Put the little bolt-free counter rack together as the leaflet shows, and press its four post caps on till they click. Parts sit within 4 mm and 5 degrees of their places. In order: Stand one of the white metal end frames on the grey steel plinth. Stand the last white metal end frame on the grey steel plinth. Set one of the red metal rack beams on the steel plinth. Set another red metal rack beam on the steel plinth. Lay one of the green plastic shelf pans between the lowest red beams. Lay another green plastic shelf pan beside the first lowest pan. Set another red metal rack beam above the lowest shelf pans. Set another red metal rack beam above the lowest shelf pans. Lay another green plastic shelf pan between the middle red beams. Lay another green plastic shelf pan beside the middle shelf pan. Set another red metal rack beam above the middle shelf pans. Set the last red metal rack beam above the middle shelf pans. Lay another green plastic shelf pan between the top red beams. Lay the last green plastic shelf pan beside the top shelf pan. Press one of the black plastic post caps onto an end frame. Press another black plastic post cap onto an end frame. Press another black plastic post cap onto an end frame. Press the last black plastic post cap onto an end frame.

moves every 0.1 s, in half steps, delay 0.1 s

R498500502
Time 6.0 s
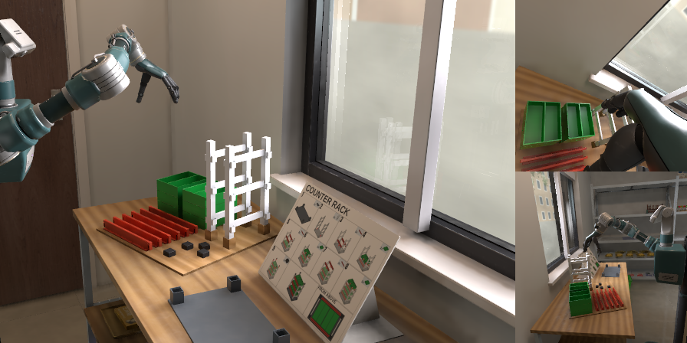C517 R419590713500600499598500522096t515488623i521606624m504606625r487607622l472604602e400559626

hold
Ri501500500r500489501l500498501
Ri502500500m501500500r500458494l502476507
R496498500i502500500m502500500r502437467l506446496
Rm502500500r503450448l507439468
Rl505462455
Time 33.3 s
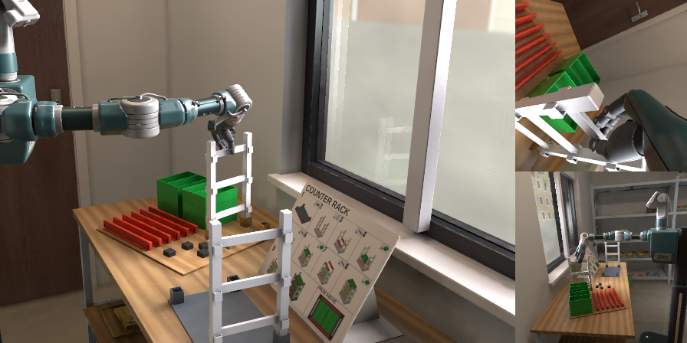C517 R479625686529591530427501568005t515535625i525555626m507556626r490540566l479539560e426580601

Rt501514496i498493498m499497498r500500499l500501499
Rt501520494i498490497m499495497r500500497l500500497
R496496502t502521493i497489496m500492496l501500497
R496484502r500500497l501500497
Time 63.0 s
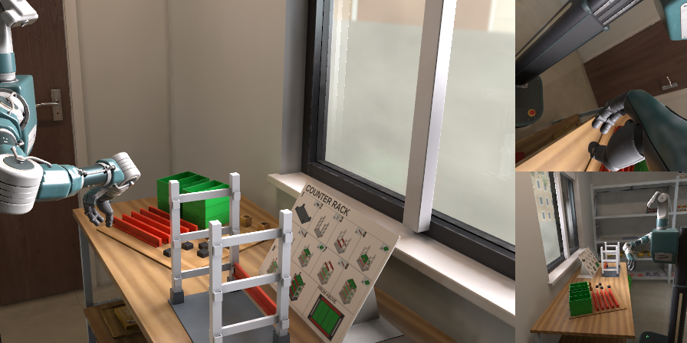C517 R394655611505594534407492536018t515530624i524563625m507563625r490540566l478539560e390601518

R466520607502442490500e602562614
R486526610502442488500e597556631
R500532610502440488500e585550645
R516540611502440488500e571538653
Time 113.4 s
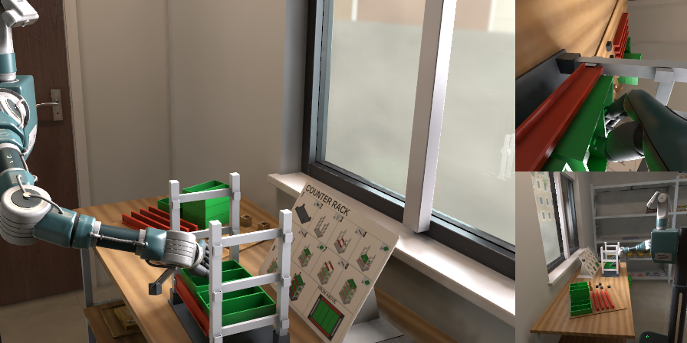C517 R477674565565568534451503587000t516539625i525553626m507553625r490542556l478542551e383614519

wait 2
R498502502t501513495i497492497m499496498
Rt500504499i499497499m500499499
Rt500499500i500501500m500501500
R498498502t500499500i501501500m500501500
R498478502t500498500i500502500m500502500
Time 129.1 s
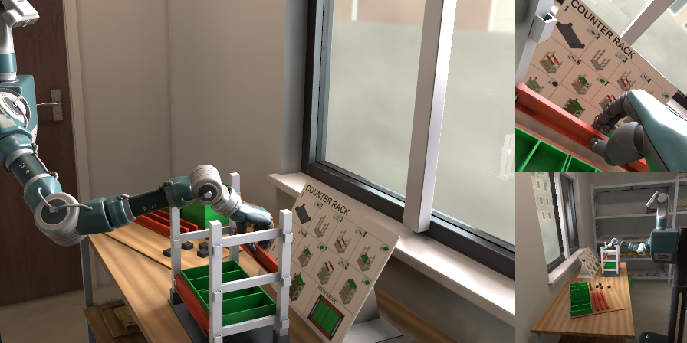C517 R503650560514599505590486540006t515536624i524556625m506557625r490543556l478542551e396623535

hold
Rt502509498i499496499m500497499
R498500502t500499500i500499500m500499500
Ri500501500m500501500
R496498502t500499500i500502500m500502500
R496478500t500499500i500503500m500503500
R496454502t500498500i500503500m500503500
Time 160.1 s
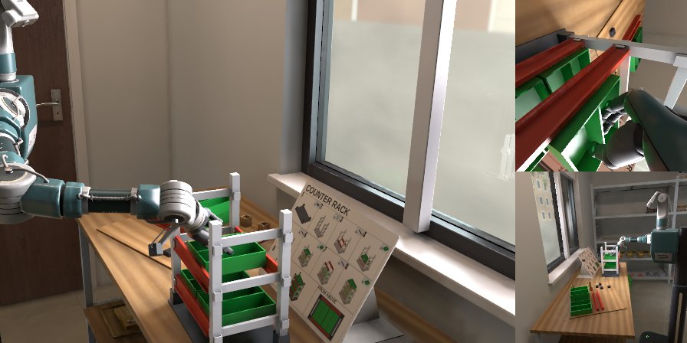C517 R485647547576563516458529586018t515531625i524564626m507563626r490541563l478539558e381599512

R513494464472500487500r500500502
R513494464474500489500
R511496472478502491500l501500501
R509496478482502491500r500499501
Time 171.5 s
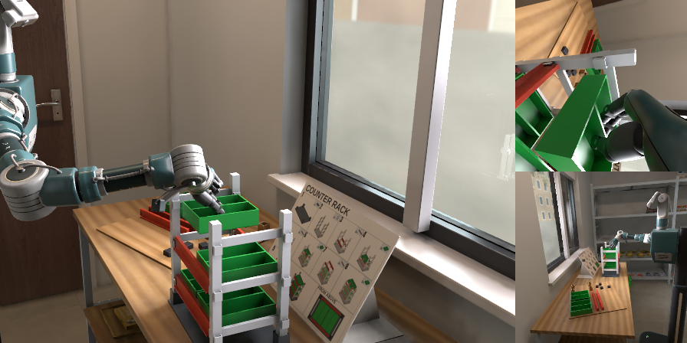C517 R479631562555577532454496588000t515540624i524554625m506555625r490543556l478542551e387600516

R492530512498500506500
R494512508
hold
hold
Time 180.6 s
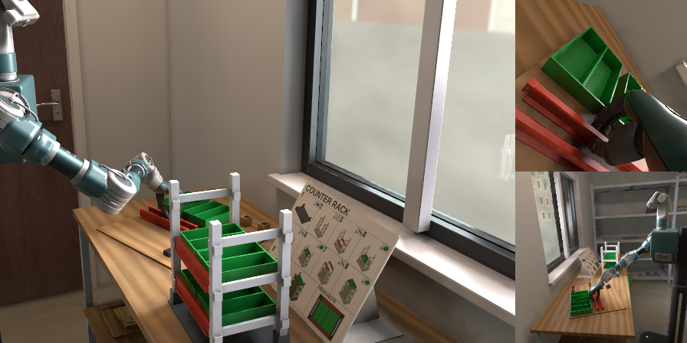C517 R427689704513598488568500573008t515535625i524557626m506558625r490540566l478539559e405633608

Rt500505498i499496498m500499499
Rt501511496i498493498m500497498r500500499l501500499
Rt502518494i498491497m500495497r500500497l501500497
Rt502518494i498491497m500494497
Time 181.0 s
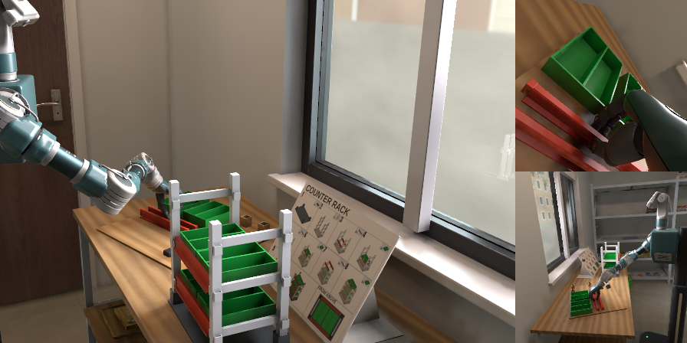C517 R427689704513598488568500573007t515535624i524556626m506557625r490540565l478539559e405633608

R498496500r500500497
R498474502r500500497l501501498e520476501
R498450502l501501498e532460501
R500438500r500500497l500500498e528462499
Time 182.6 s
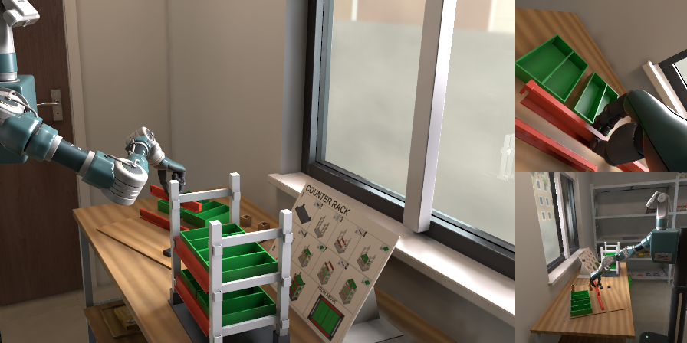C517 R434660688512598488571500570005t515536624i524556626m506557625r490542556l478541551e417620593

R533402407500508500500
R533402407498508500500
R535402407498508500500
R535402407498508500500
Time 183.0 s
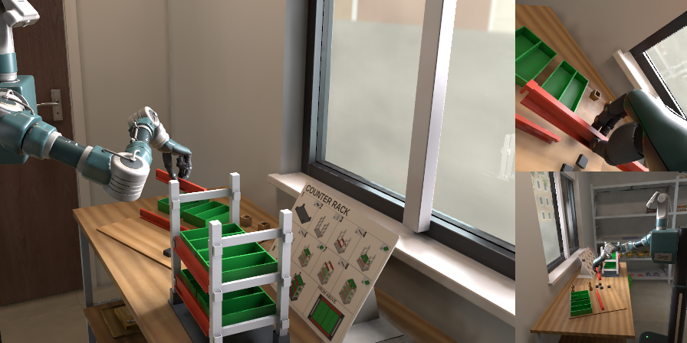C517 R441643671512598487575499567005t515536624i524556626m506557625r490542556l478541551e421613581

R535402407500506500500e505446424
R535402407500506500500e501444424
R535402405498508500500e497444428
R535408403498508500500
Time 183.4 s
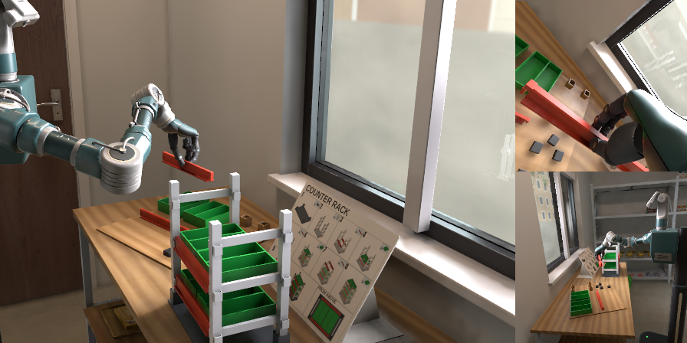C517 R449623651512598487578499563005t515536624i524556626m506557625r490542556l478541551e422603565

R538416397500508500500
R540428391500510500500
R542440383500510498500
R544454379500510498500
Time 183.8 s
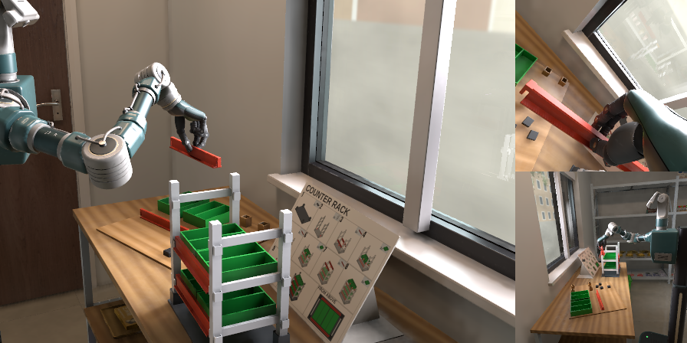C517 R458606629511598486582499558005t515536624i524556626m506557625r490542556l478541551e418594549

R546470376500510500500
R546484374498510500500e449486426
R548494374498510498500e444492430
R548500374500510498500e446496440
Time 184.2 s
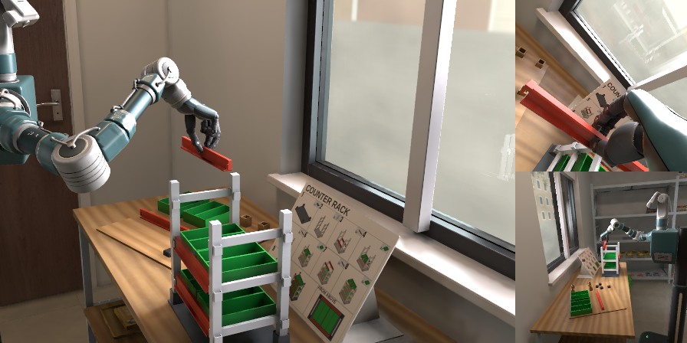C517 R470601599511598485586498551005t515536624i524556626m506557625r490542556l478541551e406590530

R546504374500510500500e448492446
R546504374500510498500e452494454
R546502374500510498500e459498465
R546506378500510498500e471496475
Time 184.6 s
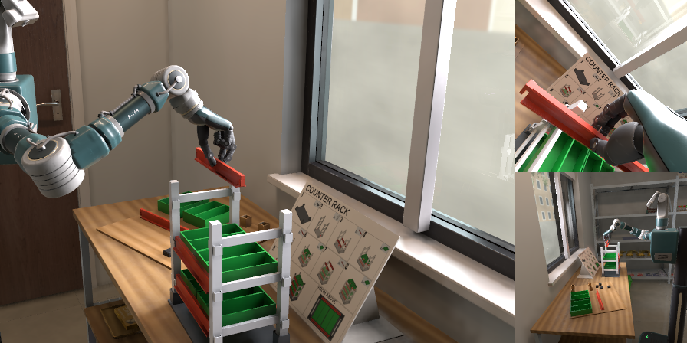C517 R479602575510598485589498546005t515536624i524556626m506557625r490542556l478541551e399589522

R546516400498508498500
R544526430498506498500
R541542469498506500500
R538552497
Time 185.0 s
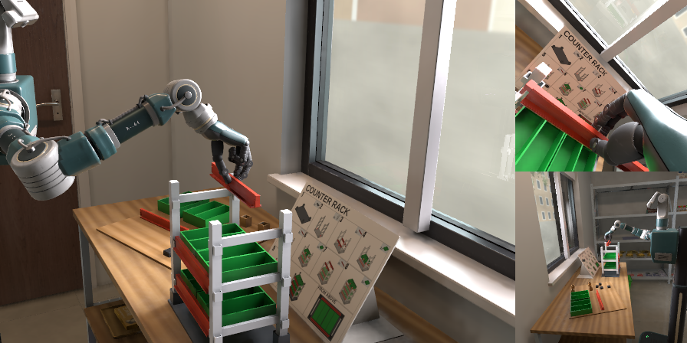C517 R490607556509598485591498541005t515536624i524556626m506557625r490542556l478541551e395589519

R530550513
R522540513500502498500
R510522508
hold
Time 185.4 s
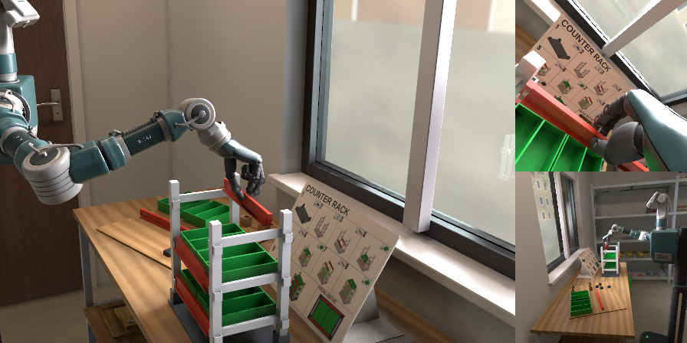C517 R496617558509598484592498539005t515536624i524556626m506557625r490542556l478541551e398593522

hold
hold
R498498502
R500498502
R506500506500504498500t502516495m499492496r500501500l500501500
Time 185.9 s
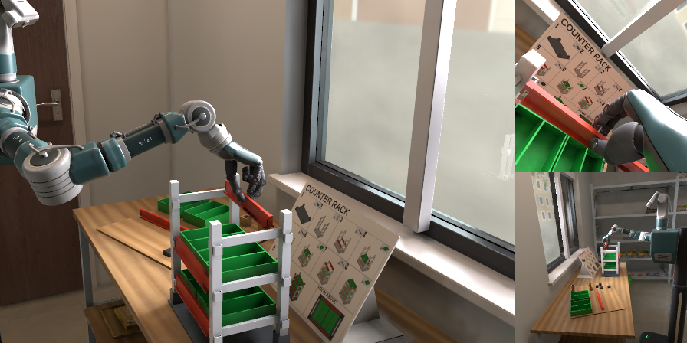C517 R496617558509598484592498539005t515536624i524556626m506557625r490542556l478541551e398593522

R512500510500508498500
R516502511500508498500
R514502510500508498500
R506502514
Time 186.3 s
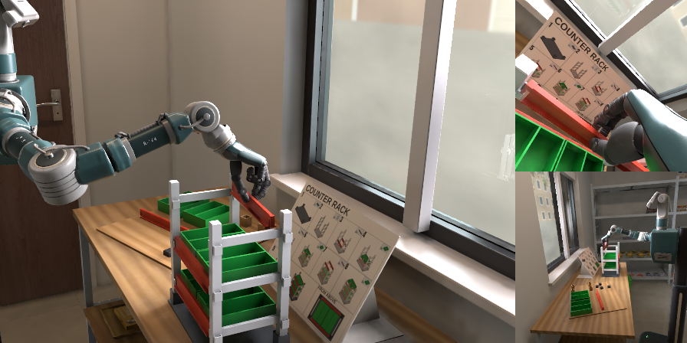C517 R500618559509598484594496534005t515536625i524556626m505557625r490543556l478542551e401594525

R497498518
R497496516498496498500
R502496512498490498500
R506498508500490500500
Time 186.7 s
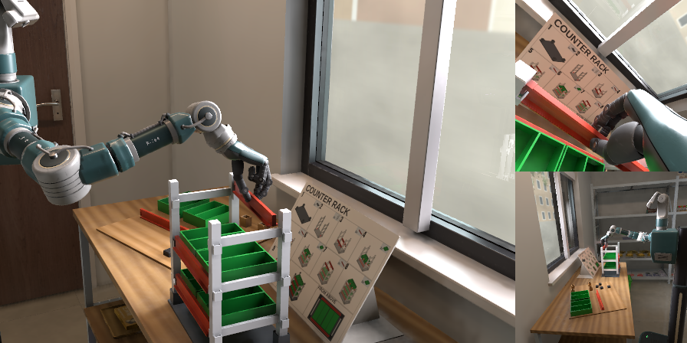C517 R500618562511598483594496535005t515536625i524556626m505557625r490543556l478542551e401594526

R508498506500490500500
R506498500
R504498494500496500500i499492497m500493496
R500500494
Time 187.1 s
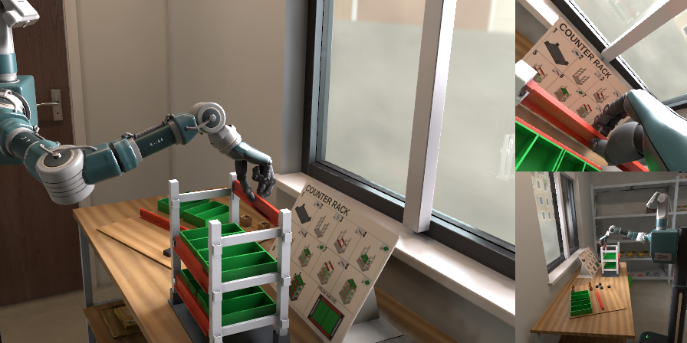C517 R502618562511598484591496540005t515536625i524556626m505557625r490543556l478542551e403594527

hold
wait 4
R496496502
R494496504
hold
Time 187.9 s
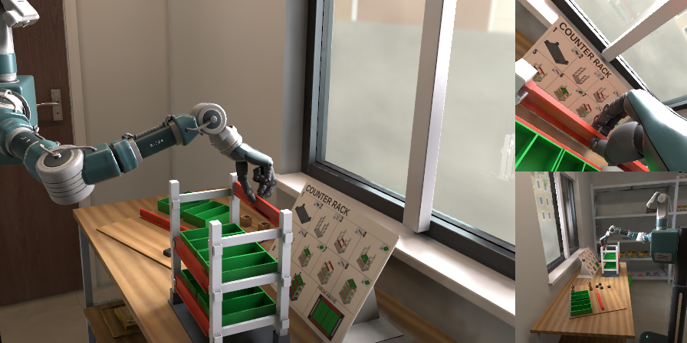C517 R502618561511598484591496541005t515536625i524556626m506557625r490543556l478542551e403594527

hold
hold
R498498502500500502500
R500500502500502504500
R500504502500502504500
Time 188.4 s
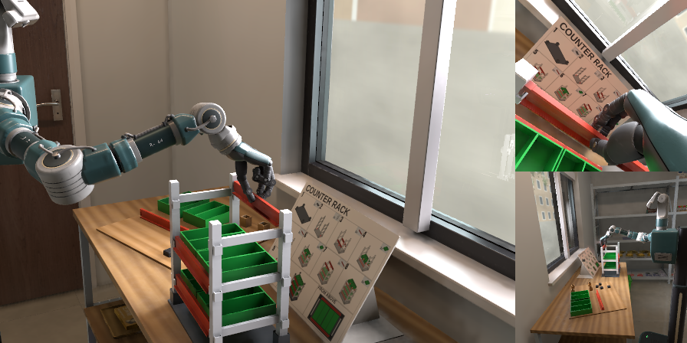C517 R502618561510598485591497541005t515536625i524556626m506557625r490543556l478542551e403594527

R498508502500500502500
R496512502
R496514502
R496516502
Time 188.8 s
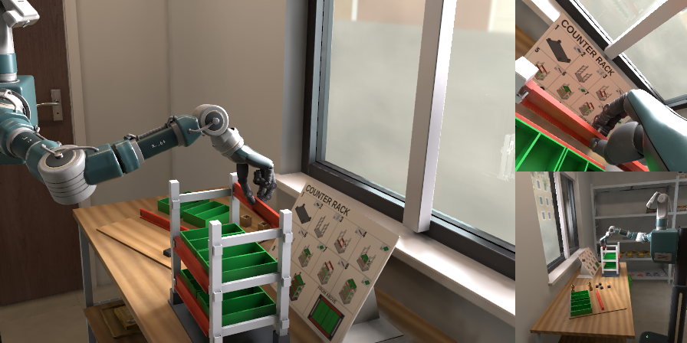C517 R502620561508598485592499540005t515536625i524556626m506557625r490543556l478542551e403595528

R498516502
R498508502
hold
R496498502
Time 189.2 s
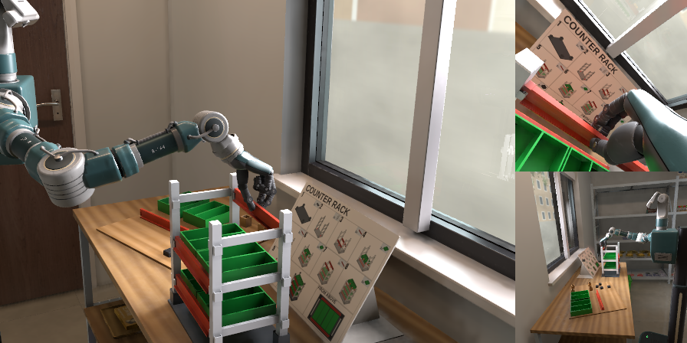C517 R502624561508598485592499540005t515536625i525556626m506557625r490543556l478542551e403596527

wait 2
R498500502t501508498i499496499m500496499
R498502502t499500500i500499500m500499500
Rt500499500i500501500m500501500
R496498502t500499500i500502500m500502500
R496478502t500498500i500503500m500503500
R496452504t500498500i500503500m500503500
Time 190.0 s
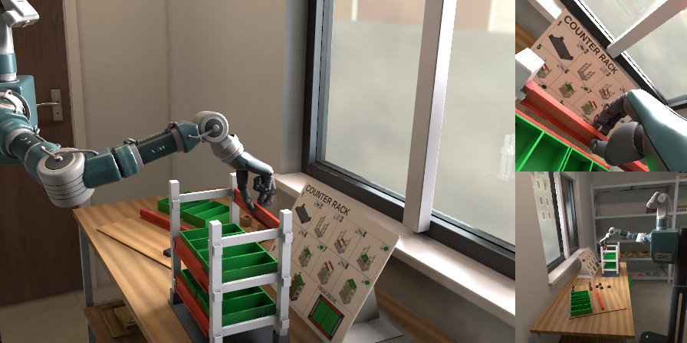C517 R502624561508598484592499540010t514534625i525558626m506559625r490543556l478542551e403596527

R486436510t500496500i500506500m500505500r500500503l501498502e506474500
R471436521500498500500i499504499m500503500r500499504l500499503
R443448540500494500500r500498507l501498505
R416466563500492500500l500499503
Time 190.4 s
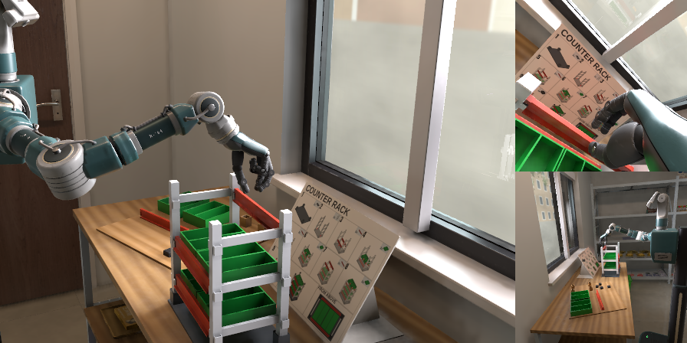C517 R499612564509598485591498541018t514530625i524563625m506563625r490542559l478541553e403592527

R399484581500492500500r500501503
R399494593500490502500r500500502l500500502
R406510603500490502500r500500502
R414526607500490502500
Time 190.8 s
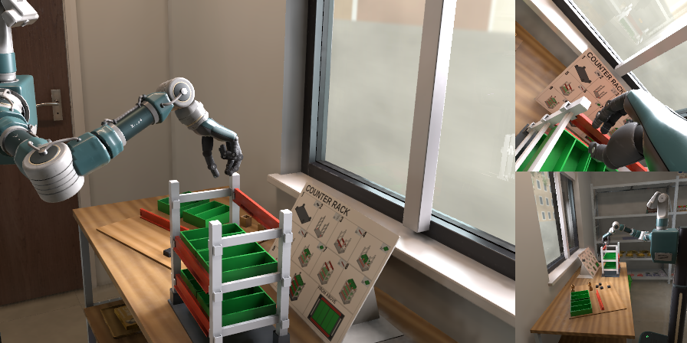C517 R479609581510598485588498547018t514530625i524563625m506563625r490541564l478540557e399592522

R424542609500490502500r500499501l500500502e515516519
R434552610500490502500r500499501e523522527
R442560612500490502500
R448568612500490502500l501499501
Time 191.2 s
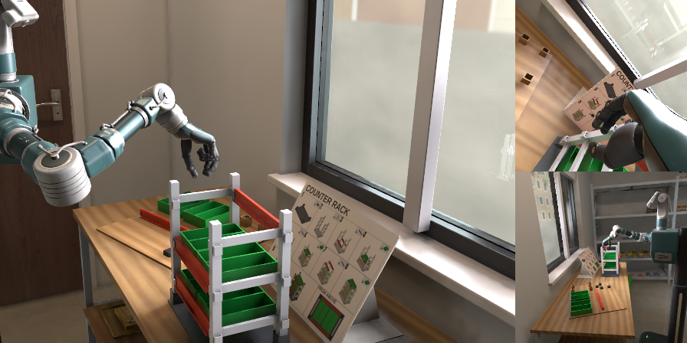C517 R464618603511598486585499553018t514530625i524563625m506563625r490540566l478540559e401595526

R452570610500490500500
R452570608500492500500
R450568608500492500500
R450568610500492500500
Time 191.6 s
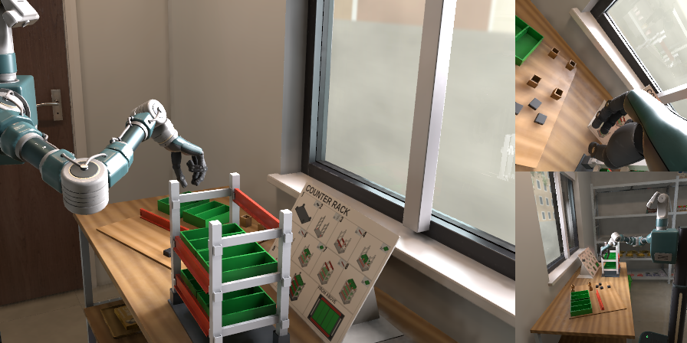C517 R452634628511598486581499559018t514530625i524563625m506563625r490540566l479539560e410607542

R450568610500490500500e525542579
R450570608500490500500
R452570608500492500500
R452570608500492500500
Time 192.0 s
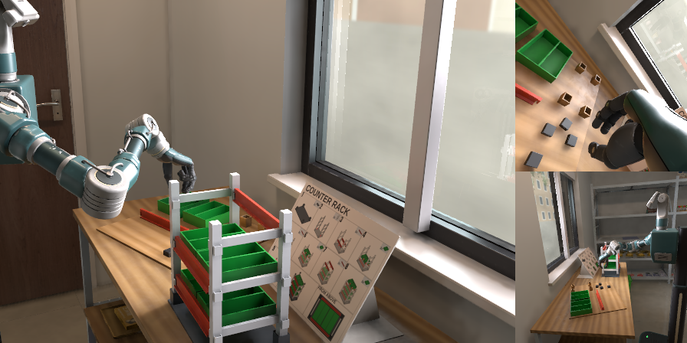C517 R442649651512598487577500564018t514530625i524563625m506563625r490540566l479539560e415617560

R452570608500492500500
R450570608500490500500
R450568608500490500500e491536594
R452568608500492500500e487532594
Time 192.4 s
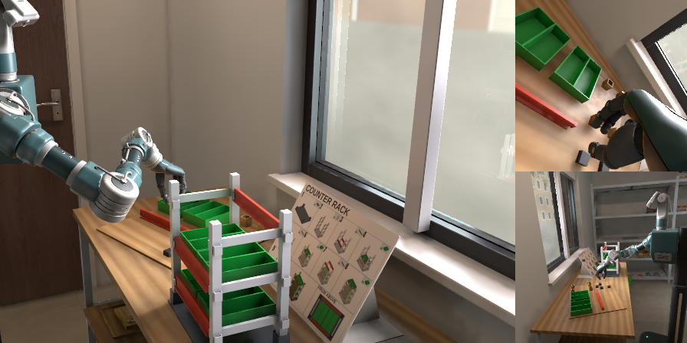C517 R432663673512598487572500569018t514530625i524563625m506563625r490540566l479539560e414627580

R454566604502492500500e481530591
R457562597502492500500e475528585
R465548575500494498500e478518565
R476532551500496498500
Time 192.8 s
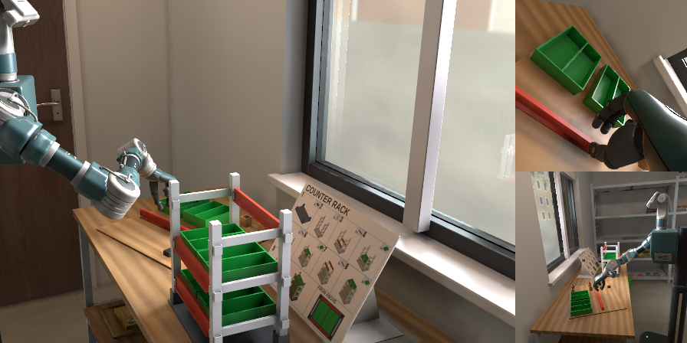C517 R424676693513598487569501573018t514530625i524563625m506563625r490540566l479539560e409632598

R487516526
hold
hold
hold
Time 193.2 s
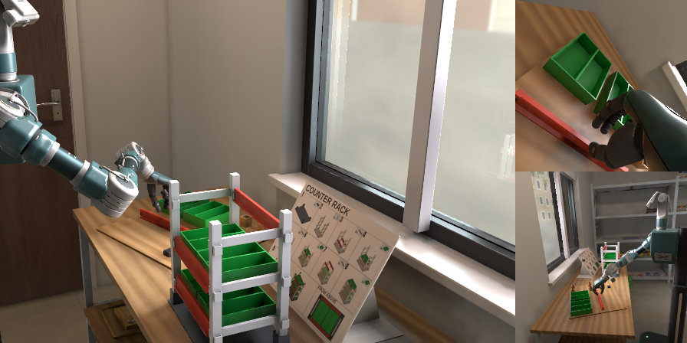C517 R422678696513598488568500573018t514530625i524563625m506563625r490540566l479539560e408633601

hold
hold
R500500500
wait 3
R498514498
R498528498
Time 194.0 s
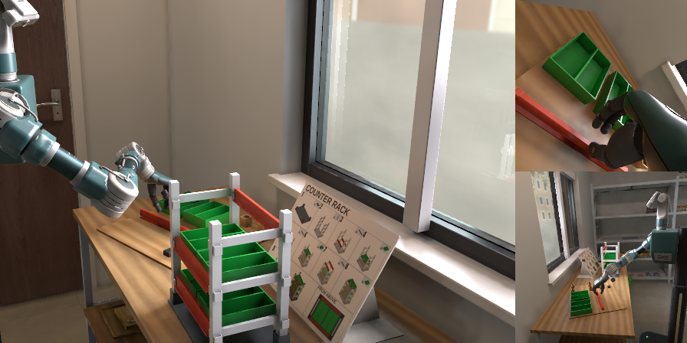C517 R423679696513598488568500573018t514530625i524563625m506563625r490540566l479539560e408633600

R498538500
R498540502
R498538502
R498530500
